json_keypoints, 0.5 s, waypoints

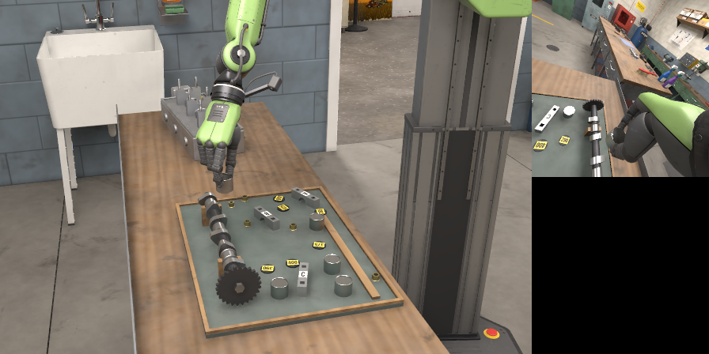R 427 -605 1057, 0 0 -100, 93 -37 0, 15, tips 15 26 124, 15 68 125, 7 45 63, -10 43 56. Base. Camera 1497 -533 1562, -90 0 -43, 1 100 -1
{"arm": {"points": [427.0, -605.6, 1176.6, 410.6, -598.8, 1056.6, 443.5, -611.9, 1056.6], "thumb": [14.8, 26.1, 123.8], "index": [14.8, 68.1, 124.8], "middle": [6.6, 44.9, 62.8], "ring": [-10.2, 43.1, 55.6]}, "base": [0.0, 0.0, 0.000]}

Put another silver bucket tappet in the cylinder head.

{"arm": {"points": [429.8, -605.2, 1175.4, 420.1, -601.5, 1055.4, 439.0, -609.0, 1055.4], "thumb": [15.8, 41.0, 120.2], "index": [17.0, 53.2, 120.8], "middle": [6.6, 45.0, 62.8], "ring": [-10.1, 42.4, 56.3]}, "base": [-11.1, 0.3, -0.056]}
